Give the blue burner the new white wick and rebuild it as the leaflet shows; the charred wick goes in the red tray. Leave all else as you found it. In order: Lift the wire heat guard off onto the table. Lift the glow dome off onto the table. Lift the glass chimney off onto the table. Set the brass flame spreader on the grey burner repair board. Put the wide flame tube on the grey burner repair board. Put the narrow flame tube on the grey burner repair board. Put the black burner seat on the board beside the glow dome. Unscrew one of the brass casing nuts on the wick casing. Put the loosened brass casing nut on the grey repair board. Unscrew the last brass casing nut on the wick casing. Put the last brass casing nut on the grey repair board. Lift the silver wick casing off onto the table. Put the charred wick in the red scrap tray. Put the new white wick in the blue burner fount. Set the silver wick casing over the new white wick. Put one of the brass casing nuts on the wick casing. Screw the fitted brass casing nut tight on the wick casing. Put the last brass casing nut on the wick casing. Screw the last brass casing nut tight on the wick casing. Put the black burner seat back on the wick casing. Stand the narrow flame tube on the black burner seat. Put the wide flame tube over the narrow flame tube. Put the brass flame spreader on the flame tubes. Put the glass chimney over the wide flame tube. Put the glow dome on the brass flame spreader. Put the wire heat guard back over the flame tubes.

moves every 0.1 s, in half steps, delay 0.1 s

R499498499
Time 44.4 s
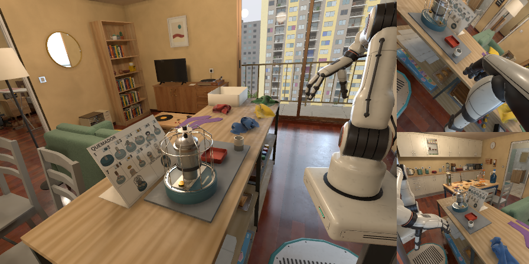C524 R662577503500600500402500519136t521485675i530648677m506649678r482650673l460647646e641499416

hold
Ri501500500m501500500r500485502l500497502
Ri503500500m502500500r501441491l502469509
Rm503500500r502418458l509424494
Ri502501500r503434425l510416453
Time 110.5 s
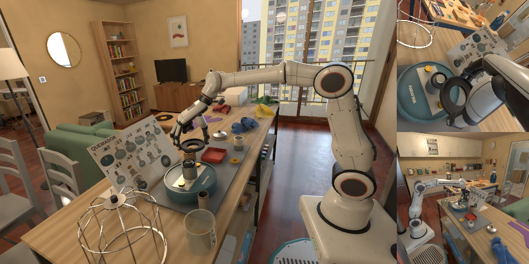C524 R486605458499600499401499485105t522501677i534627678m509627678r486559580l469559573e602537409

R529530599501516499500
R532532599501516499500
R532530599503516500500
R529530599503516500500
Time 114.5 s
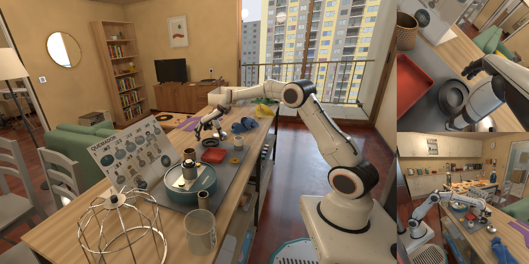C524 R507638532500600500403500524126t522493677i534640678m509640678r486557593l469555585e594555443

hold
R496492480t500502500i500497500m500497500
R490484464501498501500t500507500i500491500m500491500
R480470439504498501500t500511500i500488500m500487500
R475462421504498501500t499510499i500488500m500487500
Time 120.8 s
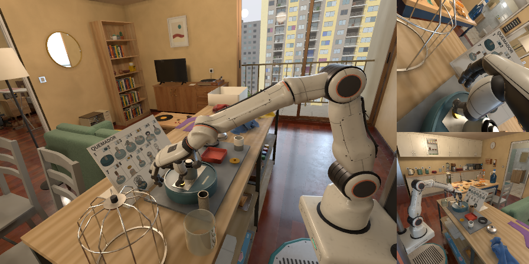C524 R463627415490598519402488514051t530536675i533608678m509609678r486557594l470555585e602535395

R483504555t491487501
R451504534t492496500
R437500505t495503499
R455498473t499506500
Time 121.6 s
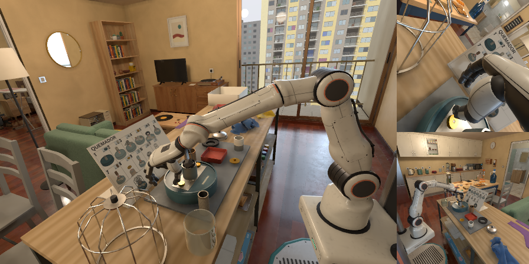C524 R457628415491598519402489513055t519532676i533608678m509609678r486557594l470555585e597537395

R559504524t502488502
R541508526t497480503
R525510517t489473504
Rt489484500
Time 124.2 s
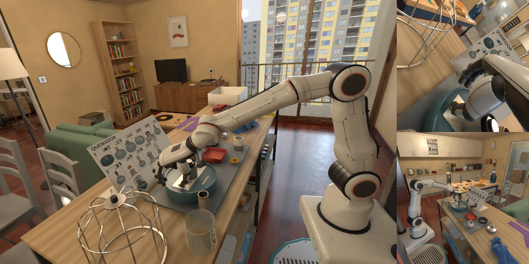C524 R465627416490598519402488514060t527527676i533608678m509609678r486557594l470555585e602535395

R449502535t494499500
R437500505t497502500
R453498471t500504500
R485496451t503505500
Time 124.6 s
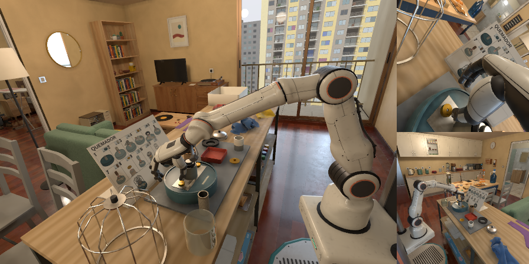C524 R455628422492598518401490514067t517520677i533608678m509609678r486557594l470555585e592539397

R526496453t504503500
R555496469t504501500
R565500500t503496501
R557504530t501489502
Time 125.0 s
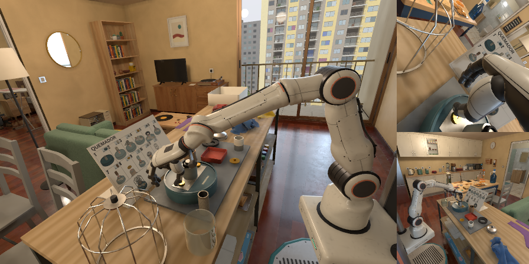C524 R460627414490598519402488513051t523536675i533608678m509609678r486557594l470555585e600536395

R522508553t495485502
R482504556t492491501
R449502535t494498500
R437500505t497503499
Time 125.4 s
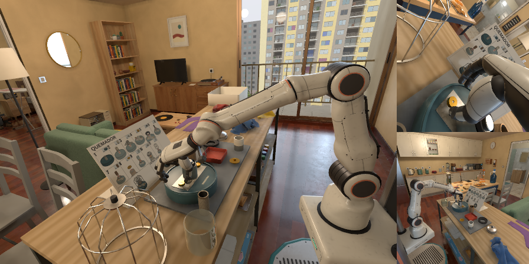C524 R462628423491598518402489514069t520517677i533608678m509609678r486557594l470555585e597537397

R453498471t500505499
R483498450t503505500
R524496452t505503500
R556496467
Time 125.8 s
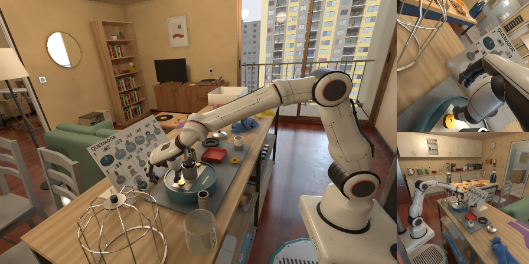C524 R455628417492598519401489513061t518525676i533608678m509609678r486557594l470555585e594538395

R565498500t503496501
R557504530t501489502
R521506551t495487502
R483504555t493492500
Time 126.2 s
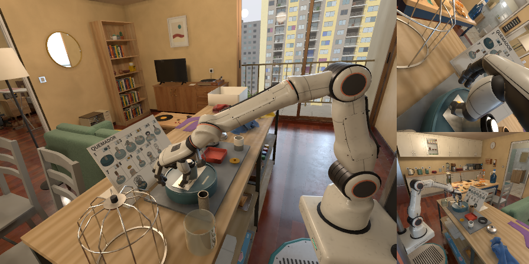C524 R466627417491598519402488514063t526524677i533608678m509609678r486557594l470555585e602535395

R451502534t495499500
R437500505t497504499
R453498471t500506500
R483496450t504507500
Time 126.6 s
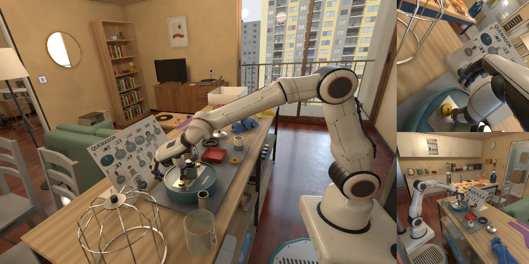C524 R457628423492598518401489513069t517517677i533608678m509609678r486557594l470555585e594538397

R524496452t504504500
R555496469t504501500
R565498500t502497500
R557502530t500489501
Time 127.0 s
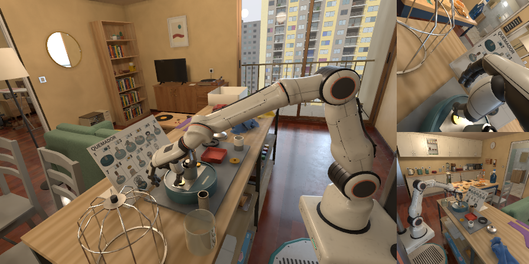C524 R460627414490598519402488513052t524535675i533608678m509609678r486557594l470555585e600536395

R522506553t495488501
R482502556t492492501
R451502534t494499500
R437500505t496504500
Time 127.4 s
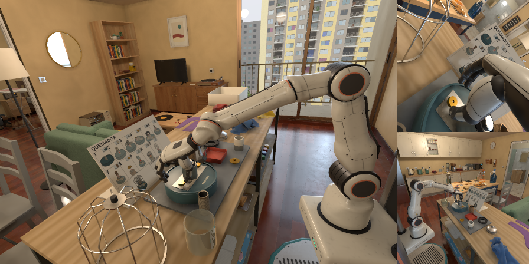C524 R462627423491598518402489514069t520517677i533608678m509609678r486557594l470555585e597537397

R453500471t500505500
R482498451t503505500
R526496453t505503500
R555496469t504501500
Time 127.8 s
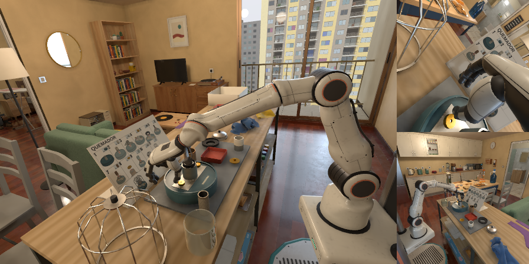C524 R454628418492598518401490513063t518524677i533608678m509609678r486557594l470555585e592539396

R565498500t503496501
R557504530t501489501
R522506553t495488501
R480502555t494494500
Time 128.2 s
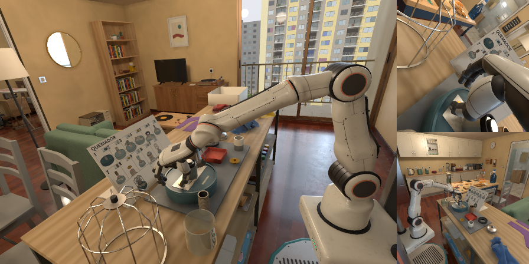C524 R466627417491598519402488514063t525524677i533608678m509609678r486557594l470555585e602535395

R449500532t496499500
R438500503
R456498471t501503500
R485498451t503503500
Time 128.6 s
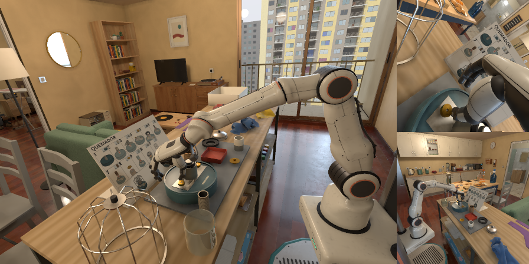C524 R457628423492598518401489513067t518520677i533608678m509609678r486557594l470555585e594538397

R524496452t503502500
R555498469
R567498501t500496501
R558502528t498495501
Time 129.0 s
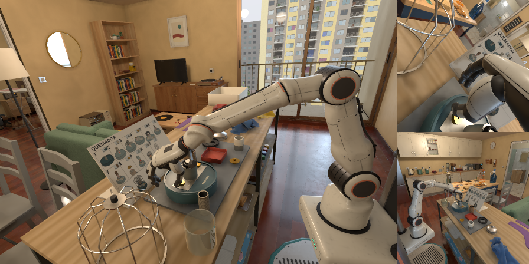C524 R459627414491598519402488514058t524529676i533608678m509609678r486557594l470555585e597537395

R534502528t496496500
R513502512t497499500
R506500503497500494500t499501500
R509500502493502493500
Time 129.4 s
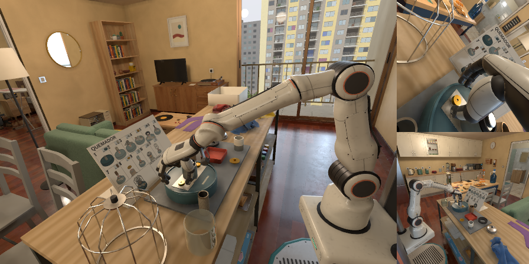C524 R467628417491598518402489514064t521523677i533608678m509609678r486557594l470555585e603535395

R513500504490502491500
R516500503487502488500
R513502501487502491500
R509500502490500493500
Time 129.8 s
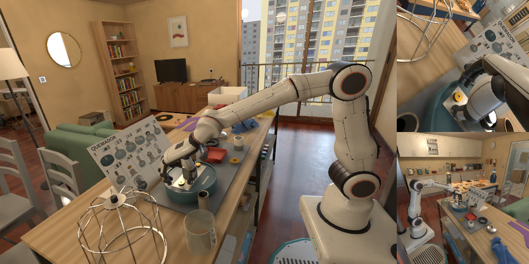C524 R470628417499599510401497516062t521524677i533608678m509609678r486557594l470555585e602535396

hold
R503498500
hold
hold
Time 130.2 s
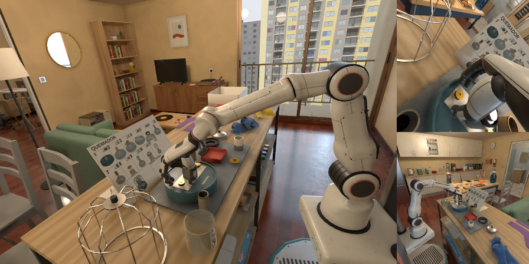C524 R471629417501600507401500515062t521524677i533608678m509609678r486557594l470555585e602535396

Rt500504500i500497500m500498500
R503500500t500506500i500495500m500495500
Rt500506500i500495500
Rt500505500i500495500m500495500
Rt500505499i500495500m500495500
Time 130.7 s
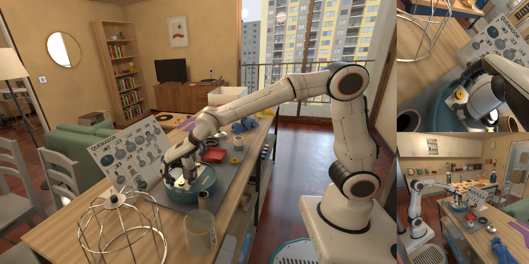C524 R471629417501600507401500515051t521530677i533602678m509604678r486557594l470555585e602535396

Rt500505499i500495500m500495500
R501500501t500504500i500495500m500495500
Rt500503500i500495500m500496500
R501502501t500503500i500495500m500495500
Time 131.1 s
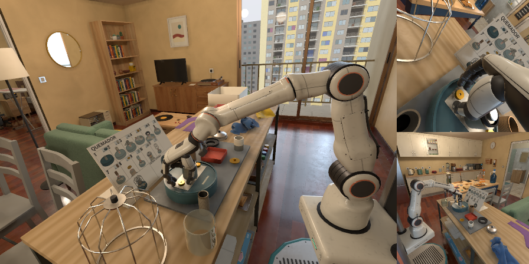C524 R471629417501600507401500515039t521536676i533596678m509597678r486557594l470555585e601535396

R503502500t500504500i500495500m500496500
R503502500i500495500m500495500
Rt500504500i500495500m500495500
R501500501t500504500i500495500m500495500
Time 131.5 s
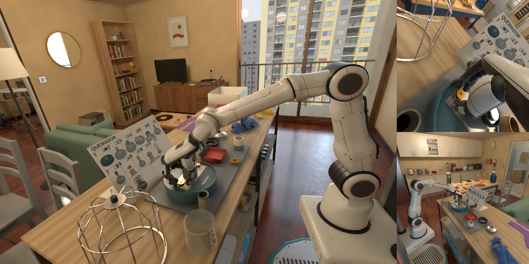C524 R471630417501600507401500515029t522540676i533589678m509591678r486557594l470555585e601535397

Rt500504500i500495500m500495500
Rt500504500i500495500m500495500
Rt500499500i500499500m500495500
Rt500503499i500498499m500499499
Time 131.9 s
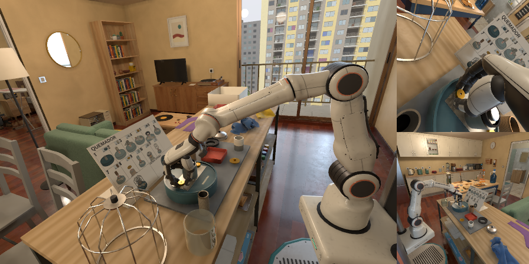C524 R471630417501600507401500515021t521543677i534584679m509586678r486557594l470555585e601535397

Rt500508498i499496499m500498499r500500497l500500498
Rt501511497m500498498r500500496l501500496
R503498500t501509498i499496499r500500496l501501496
Rt501509498i499495498m500496498r500500496l501501496
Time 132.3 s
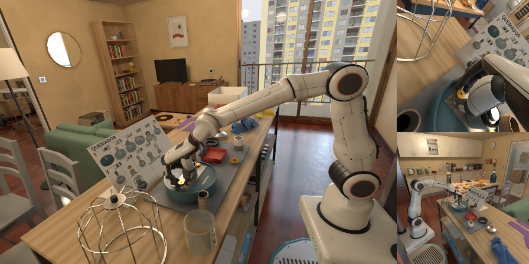C524 R471630417501600507401500515019t521544676i534584679m509586678r486557591l470556582e601535397

Ri499494498r500500496l501501496
R501498501500498500500t501509498m499495498r500501496
R501498501500484500500t501510498r500501496l500501497
R503498500500468500500r500501496l500501497
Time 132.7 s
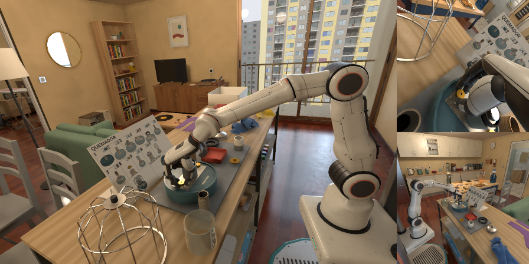C524 R471630417501600507401500513019t521544676i534584678m509585677r486557585l470557577e601535397

R503498503500462500500t501511497r499501496l500501497
R501498501497460500500t502512497i499493498m500495498l500501497
R501496501497460500500m500494498r499502498
R503494503499462501500l500501499
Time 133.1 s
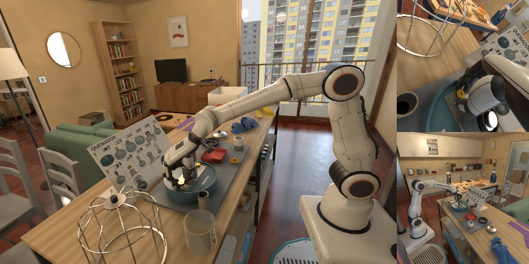C524 R471630417499600507401500488018t521545676i534584678m508585677r486558581l469558574e600536399

R503480503499476501500r500502499
R503458503
R512432508499504499500
R526414516499510499500
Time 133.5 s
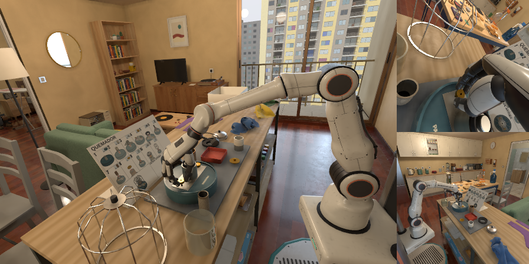C524 R471624417497600507404499471018t522545676i534583678m509585677r486560580l469559573e600536400

R547416529499516499500
R564430542497522500500
R581458554496528499500
R588484558497530497500
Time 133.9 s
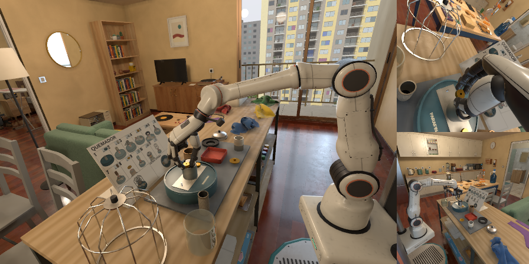C524 R482608425498600505401498484018t522545676i534583678m509585677r486560580l469559573e614533397

R586512557497530497500
R583534554497530497500
R580552551500528497500
R576560550500526497500
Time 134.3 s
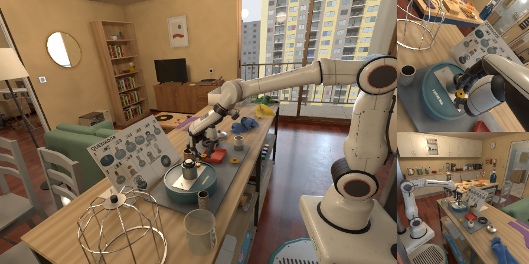C524 R498611435498600502400498504018t522545676i534583678m509585677r486560580l469559573e625532393

R576566550500526497500
R575568549500526497500
R575572546499524499500
R570574545499524499500
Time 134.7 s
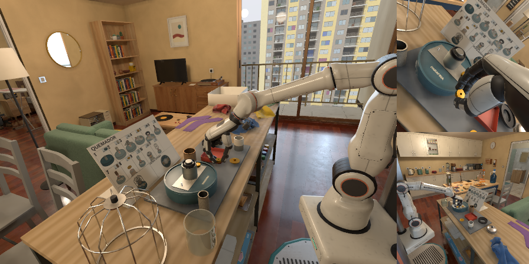C524 R516626447499600501403499526018t522545676i534583678m509585677r486560580l469559573e633532388

R556578537500520497500
R539576525501514499500
R523562513
R510542504
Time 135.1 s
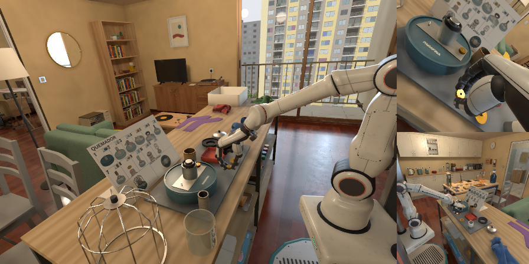C524 R526640453499600499407499538018t522545676i534583678m509585677r486560580l469559573e632532387

R501520501
hold
hold
R503500500t501506498i499497499m500498499
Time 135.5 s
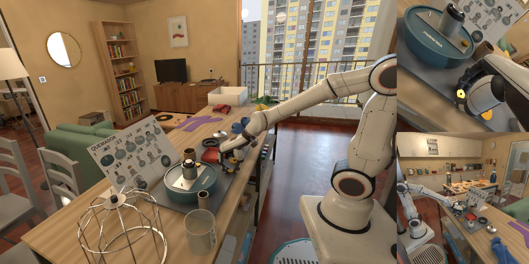C524 R527645454499600500408499538018t521545676i534583678m509585677r486560580l469559573e630532389

R503498500t500500499i499500500m500499500
R501498499t500499500i500501500m500501500
R500498500t500499500i500501500m500502500
R500496500t500499500i500502500m500503500
